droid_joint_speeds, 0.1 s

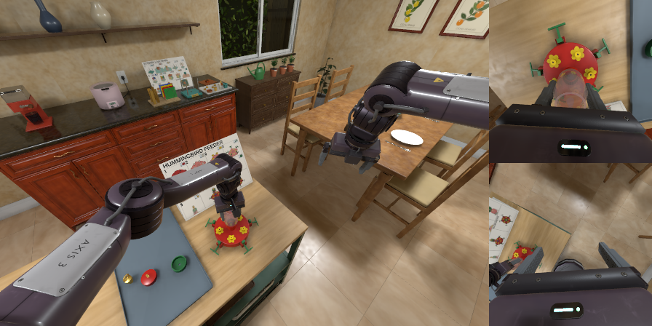R joints 134 53 -131 100 -74 9 155, 549 -342 413, 27 -11 -96, -38 -92 -1, 110. L joints 76 -4 -106 38 -69 2 145, 577 19 124, 1 0 -100, -20 98 0, 57. Torso joints 906. Base. Camera 142 -9 805, 75 -5 -66, -7 -100 0

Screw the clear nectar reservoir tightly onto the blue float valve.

[0.00, 0.00, 0.00, 0.00, 0.00, 0.00, 0.00, 0.00, -0.04, 0.02, 0.00, 0.04, 0.06, -0.06, 0.02, 0.51, 0.000, 0.000, 0.000, 0.00]
